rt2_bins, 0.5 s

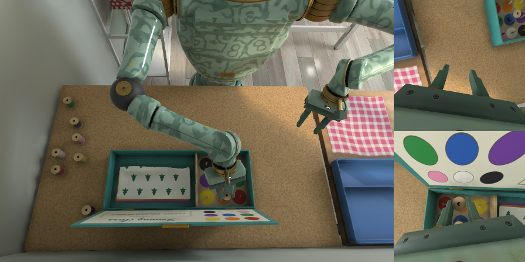R 623 -33 84, 51 13 -85, 27 -96 1, 29. L 412 243 143, 34 -17 -93, -43 -90 1, 48. Base. Camera 706 -149 842, -37 3 -93, 1 100 3

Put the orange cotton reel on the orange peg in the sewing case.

0 128 128 118 128 128 128 201 128 128 128 128 128 128 143 128 128 128
